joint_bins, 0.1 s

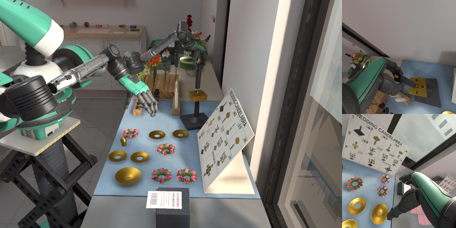R joints 114 20 -87 110 -106 93 -91, 428 49 293, 0 0 -100, 100 0 0, 96, tips 15 -12 123, 21 106 124, 4 106 125, -13 107 122, -28 104 102. L joints 71 58 -30 83 29 -110 57, 525 529 321, 2 3 -100, -42 -91 -4, 18, tips 15 -32 124, 23 -65 125, 6 -63 124, -10 -43 56, -22 -42 51. Torso joints 294. Base. Camera 835 -762 743, -30 84 -46, 94 34 1

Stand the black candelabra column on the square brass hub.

128 128 128 128 128 128 128 255 128 128 128 128 128 128 128 128 128 128 128 128 128 128 128 125 128 129 130 129 129 130 6 128 128 128 128 128 128 128 128 128 128 128 128 128 128 128 128 128 128 128
